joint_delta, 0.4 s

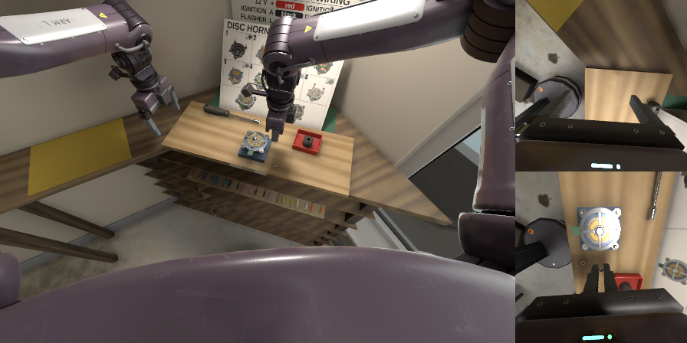R joints 115 17 -128 90 -60 24 -90, 524 -98 110, 0 0 -100, 95 -32 0, 9. L joints 108 23 -129 60 -69 29 14, 625 247 114, 0 0 -100, 92 -40 0, 110. Torso joints 756. Base. Camera 124 -5 590, 50 -5 -86, -9 -100 0

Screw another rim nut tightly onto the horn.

R478428480381508550027491 L500501501502500499501500 B500500500
